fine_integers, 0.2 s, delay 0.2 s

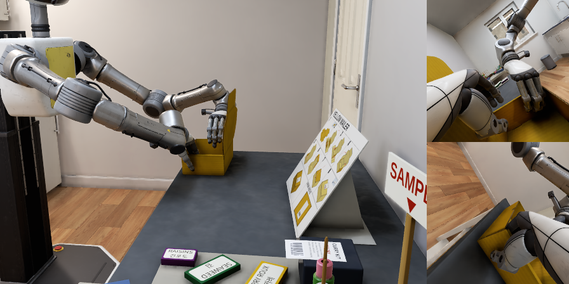R 632 -90 792, 35 13 -93, -14 99 8, 3, tips 18 45 132, 22 65 135, 7 63 134, -11 61 131. L 700 -21 870, -2 -54 -84, 3 84 -54, 32, tips 15 -26 134, 25 -74 135, 7 -75 135, -11 -76 132. Base. Camera 891 -1530 1275, -12 96 -26, 99 12 -1
63192,-9000,79184,-1811,27637,1471,265,1790,4524,13157,2205,6486,13488,662,6330,13406,-1130,6109,13054,70031,-2095,86965,-561,-30013,8873,3205,1461,-2639,13394,2503,-7443,13547,658,-7485,13547,-1133,-7579,13151,0,0,0

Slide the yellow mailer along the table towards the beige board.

63285,-9173,79173,-1789,27537,1552,0,1789,7620,11458,2120,4033,12339,628,5458,12955,-1115,5663,12836,70245,-2181,87154,-557,-30018,8853,3231,1495,-2606,13401,2507,-7461,13551,655,-7502,13519,-1135,-7574,13154,-2,2,3
